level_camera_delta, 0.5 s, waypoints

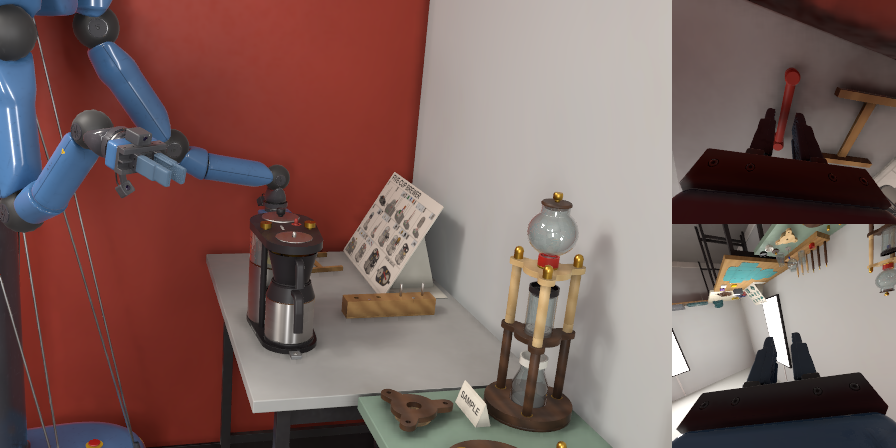R -263 312 1324, 78 21 -59, 60 0 80, 23. L -138 736 2231, 0 100 0, 93 0 37, 26. Base. Camera 781, 2 28 96, 100 -7 0

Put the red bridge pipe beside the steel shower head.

R500500500500500500500 L500520500501500500500 B500500500
